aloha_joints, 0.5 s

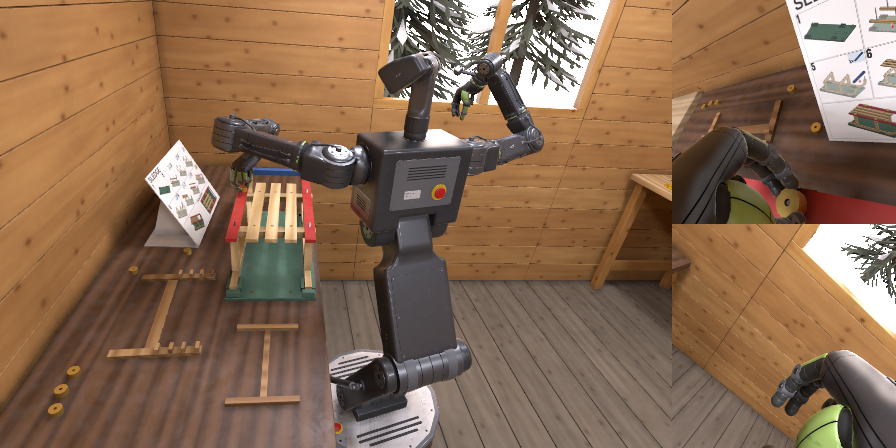R joints 84 77 -28 114 84 -115 38, 359 -402 479, 0 0 -100, 98 -18 0, 34, tips 15 22 125, 24 71 126, 6 72 126, -10 40 66, -22 39 60. L joints 104 55 -113 96 79 -110 151, 444 405 220, 1 -1 -100, 40 -92 1, 19, tips 16 -30 124, 24 -63 125, 6 -65 125, -10 -40 64, -21 -40 58. Torso joints 457. Base. Camera -917 616 831, 80 -35 -48, -36 -93 7
[1.817, 0.964, -1.970, 1.682, 1.386, -1.924, 2.633, 0.20, 0.016, -0.030, 0.124, 0.024, -0.063, 0.125, 0.006, -0.065, 0.125, -0.010, -0.040, 0.064, -0.021, -0.040, 0.058, 1.462, 1.340, -0.485, 1.988, 1.465, -2.008, 0.662, 0.36, 0.015, 0.022, 0.125, 0.024, 0.071, 0.126, 0.006, 0.072, 0.126, -0.010, 0.040, 0.066, -0.022, 0.039, 0.060, 0.457, 0.000, 0.000, 0.000]

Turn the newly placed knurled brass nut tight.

[1.912, 1.242, -2.039, 2.054, 0.976, -1.562, 1.868, 0.04, 0.015, -0.040, 0.122, 0.023, -0.060, 0.124, 0.006, -0.059, 0.124, -0.010, -0.040, 0.059, -0.021, -0.040, 0.055, 1.459, 1.341, -0.486, 1.989, 1.465, -2.005, 0.661, 0.36, 0.015, 0.022, 0.125, 0.024, 0.072, 0.126, 0.006, 0.071, 0.126, -0.010, 0.040, 0.066, -0.021, 0.039, 0.059, 0.457, 0.000, 0.000, 0.000]
